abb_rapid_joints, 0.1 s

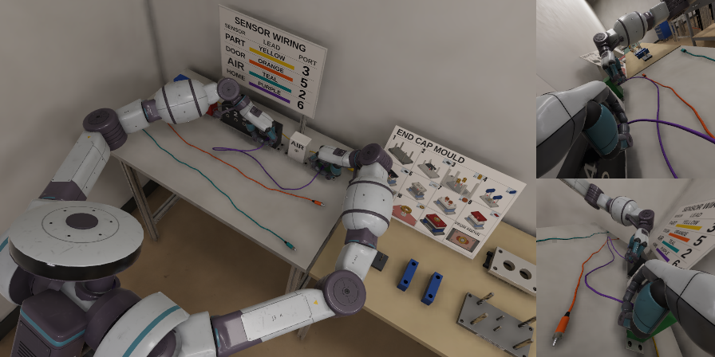R joints 119 39 -70 61 124 -77 -67, 908 -204 54, 2 25 -97, 8 96 25, 0, tips 26 46 133, 28 66 136, 9 56 80. L joints 121 33 -76 72 119 -61 -51, 898 32 53, 6 -25 -97, -14 96 -26, 0, tips 25 -46 133, 27 -67 136, 9 -56 79. Torso joints 267. Base. Camera 52 -507 1183, 51 31 -80, 57 -82 5
T_ROB_R: MoveAbsJ [118.9,39.1,-70.3,60.9,124.2,-77.3,-66.6], vmax, fine, tool0;
T_ROB_R: g_MoveTo 0.0;
T_ROB_R: Set_thumb [25.8,46.0,133.0];
T_ROB_R: Set_index [28.3,66.4,136.3];
T_ROB_R: Set_middle [8.7,55.9,79.6];
T_ROB_L: MoveAbsJ [120.5,32.7,-75.8,71.7,118.6,-61.1,-51.1], vmax, fine, tool0;
T_ROB_L: g_MoveTo 0.0;
T_ROB_L: Set_thumb [25.3,-46.5,132.8];
T_ROB_L: Set_index [27.4,-67.1,135.8];
T_ROB_L: Set_middle [8.6,-56.0,78.9];
Set_torso [267.3];
Set_base [0.0,0.0,0.0];

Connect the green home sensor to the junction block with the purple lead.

T_ROB_R: MoveAbsJ [119.0,38.5,-70.3,59.7,124.3,-77.7,-67.1], vmax, fine, tool0;
T_ROB_R: g_MoveTo 0.1;
T_ROB_R: Set_thumb [24.8,52.4,130.2];
T_ROB_R: Set_index [29.3,58.8,131.7];
T_ROB_R: Set_middle [8.6,55.8,80.1];
T_ROB_L: MoveAbsJ [120.5,32.3,-75.7,70.7,118.8,-61.3,-51.5], vmax, fine, tool0;
T_ROB_L: Set_thumb [25.2,-51.2,131.0];
T_ROB_L: Set_index [28.5,-60.9,132.2];
T_ROB_L: Set_middle [8.6,-56.0,78.8];
